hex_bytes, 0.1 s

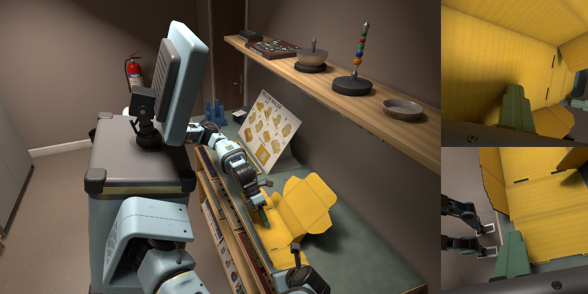R 166 825 503, -17 76 62, 96 0 26, 0. L 151 831 711, 38 73 -56, 13 -64 -75, 0. Base. Camera 848, -2 55 83, 100 3 0

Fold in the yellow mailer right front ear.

82C768826800800800FFF800800800800800800FFF800800800
